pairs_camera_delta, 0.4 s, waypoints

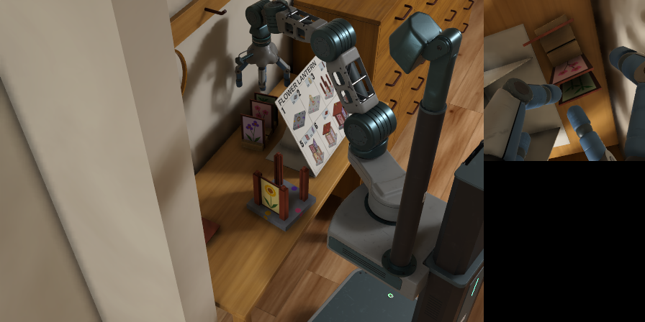R 71 -261 1984, 5 72 69, 6 -70 71, 17, tips 0 -18 158, 79 0 157, 0 18 158, -79 0 157. Base. Camera 2224, -6 -71 -70

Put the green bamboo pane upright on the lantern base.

position x=+16 y=+1 z=+60 rotation rx=+1.3 ry=+13.4 rz=+13.0 grip=-1 thumb thumb_x=+0 thumb_y=+0 thumb_z=-1 index index_x=+0 index_y=+0 index_z=+0 middle middle_x=+0 middle_y=+1 middle_z=+0 ring ring_x=-1 ring_y=+0 ring_z=+0 | base forward=+0 left=+0 turn_left=+0.0
